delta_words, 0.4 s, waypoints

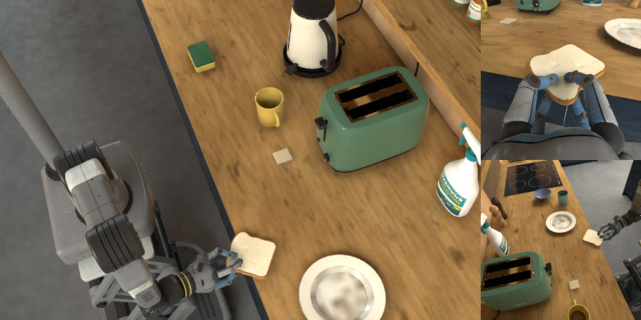R -128 1289 535, 80 32 51, 19 66 -72, 16, tips 0 -14 123, 16 0 124, 0 15 124, -16 0 124. Camera 1294, -7 84 54, 100 9 0

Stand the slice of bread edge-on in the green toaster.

R right 2 up 13 away 1 tipnear 3 ccw 1 tipleft 2 close 3t500501500i497500499m500498499r503500499
